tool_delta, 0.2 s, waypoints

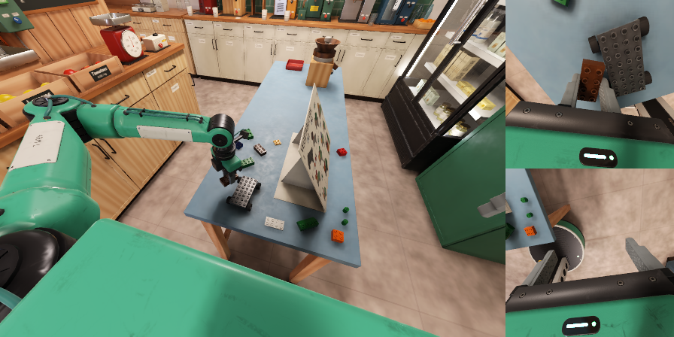R 506 299 130, 0 100 0, 95 0 -30, 110. L -88 497 377, -1 100 0, 63 0 -78, 30. Base. Head 17 50. Camera 570, 0 76 64, 100 0 0

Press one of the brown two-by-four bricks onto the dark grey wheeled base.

R500500500500500500500 L496521500500500482489 B500500500
